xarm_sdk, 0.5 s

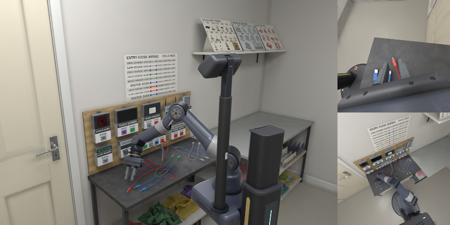R 396 445 73, -37 44 -82, 76 65 0, 28. Base. Camera -828 842 820, 85 -46 -27, -48 -88 0
arm.set_servo_cartesian([396.0, 444.8, 72.5, 179.7, -35.2, 130.9])
arm.set_gripper_position(214)
base.move(0.0, 0.0, 0.0)

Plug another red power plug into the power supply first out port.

arm.set_servo_cartesian([393.8, 446.5, 54.2, 179.7, -35.7, 136.2])
base.move(0.2, 0.1, 0.0)
